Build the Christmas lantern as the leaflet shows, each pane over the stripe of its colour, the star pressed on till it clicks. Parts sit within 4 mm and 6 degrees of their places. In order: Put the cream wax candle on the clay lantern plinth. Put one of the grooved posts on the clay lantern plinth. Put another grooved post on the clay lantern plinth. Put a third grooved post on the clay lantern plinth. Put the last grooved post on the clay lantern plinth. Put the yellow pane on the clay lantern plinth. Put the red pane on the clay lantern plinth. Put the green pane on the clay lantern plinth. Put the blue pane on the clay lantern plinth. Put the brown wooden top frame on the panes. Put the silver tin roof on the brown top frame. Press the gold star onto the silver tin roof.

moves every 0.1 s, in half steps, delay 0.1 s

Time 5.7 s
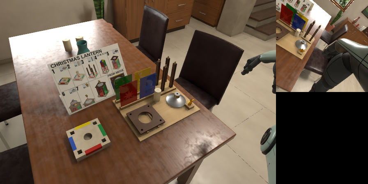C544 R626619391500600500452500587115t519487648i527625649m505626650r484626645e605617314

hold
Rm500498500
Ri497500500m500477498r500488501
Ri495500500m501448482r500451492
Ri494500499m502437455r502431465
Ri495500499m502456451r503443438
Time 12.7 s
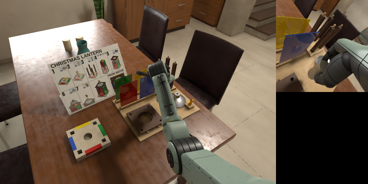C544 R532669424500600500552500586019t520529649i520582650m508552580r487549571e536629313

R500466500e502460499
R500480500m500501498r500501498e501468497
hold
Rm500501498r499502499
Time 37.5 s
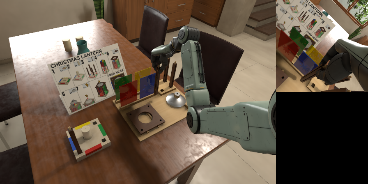C544 R525643438500600502430499571002t519540648i522571650m508553579r487550570e558630346

R397488419496460502500t504523492i504479492m500501498r500501498
R393486424496460500500
R390486428498462501500
R387486431498462501500
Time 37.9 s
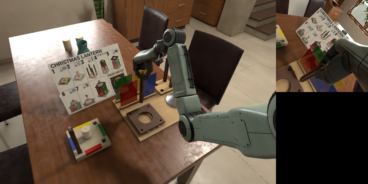C544 R503640420500600501412500548003t519540648i523571650m508554576r487551567e549632341

R387486431498460501500
R386484434498460501500
R386486436499462503500
R385486439499462503500
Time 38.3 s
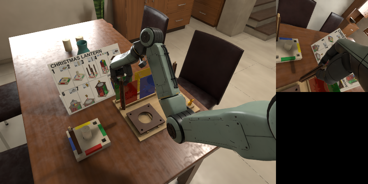C544 R478637405500600501402500520003t519540648i523571650m508554576r487551567e538630340

R383486440499462503500
R382486443499462503500
R382486443498462501500
R383486445499462503500t505523492r500501500
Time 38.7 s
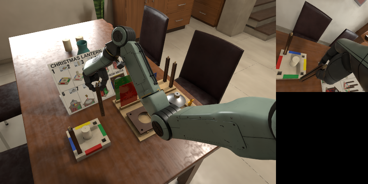C544 R453634392499600501400499491003t519541648i523571650m508554576r487551567e524624341

R384490446501462502500
R389508448501464502500
R401526453499470503500
R434546470499480503500
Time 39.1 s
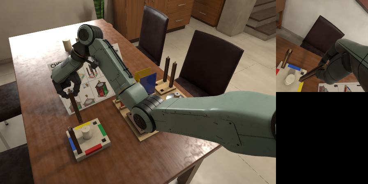C544 R427633380500600500407500463003t520541648i523571650m508554576r487552567e508613341

R467556487502490504500
R491550496
R500534500
R502518499
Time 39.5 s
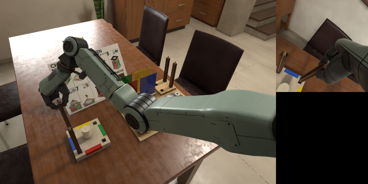C544 R418644375499600500411499454003t520541648i523571650m508554576r487552567e504611339

R500508500
Rt506523492
hold
hold
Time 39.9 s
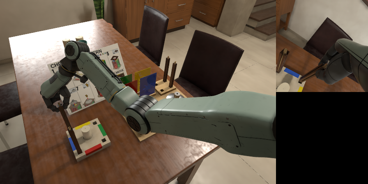C544 R418646375498600500411499454003t521541648i523571650m508554576r487552567e505612338

R500498504500502500500
R498500510500504500500
hold
R500502504
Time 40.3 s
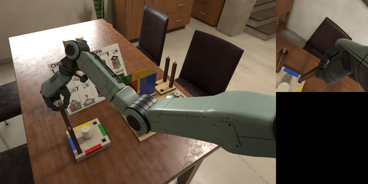C544 R417646376498600500410499455003t522541648i523571650m508554576r487552567e505612338

R501508502
R500514500
R500518500
R500520500
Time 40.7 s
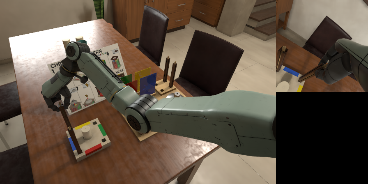C544 R417648377498600500410499456003t522541648i523571650m508554576r487552567e505612338

R503526496
R504532496501500502500
R504530496
hold
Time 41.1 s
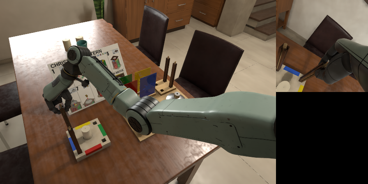C544 R418653376497600501410498456003t523541648i523571650m508554576r487552567e506613338

Rt502522492i502478491
hold
hold
R500496500
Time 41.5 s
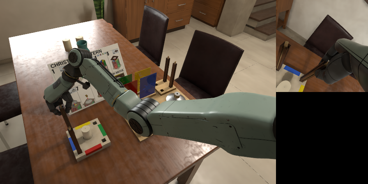C544 R418654376497600501410498456003t522541648i522571650m508554576r487552567e507614337

R500488500
R500488500
hold
hold
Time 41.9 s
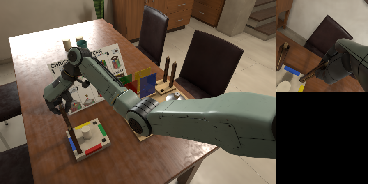C544 R418652376497600501410498456003t523541648i522571650m508554576r487552567e506614337

hold
R500500500500496500500
R500500500500492500500
R500502500500492500500
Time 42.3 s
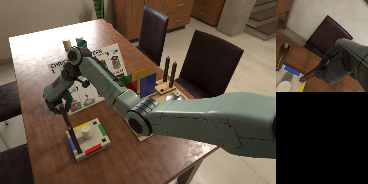C544 R418652376497600501411498455003t523541648i522571650m508554576r487552567e506614337

hold
R500502500t501522492
R500502500
R500508500
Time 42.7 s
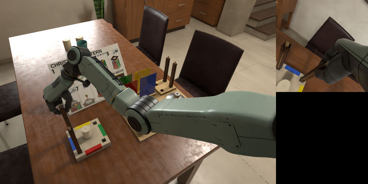C544 R418653376497600501413498451003t522541648i522571650m508554576r487552567e506613338

R500516500497500499500
R499526503
R500538504497500499500
R499534503
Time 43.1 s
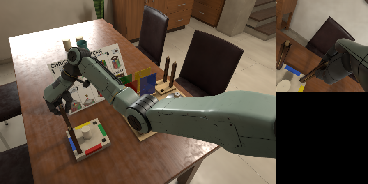C544 R418655376497600500413498451003t522541648i522571650m508554576r487552567e505612339

hold
hold
hold
R502496499
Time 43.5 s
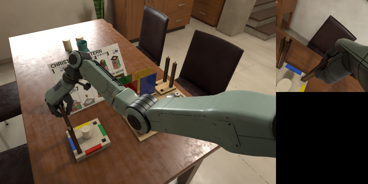C544 R417658377498600499413497451003t522540648i522571650m508554576r487552567e505612339

R500488500499500498500
R498482501497500499500
R498484501495500498500
Rt500523492
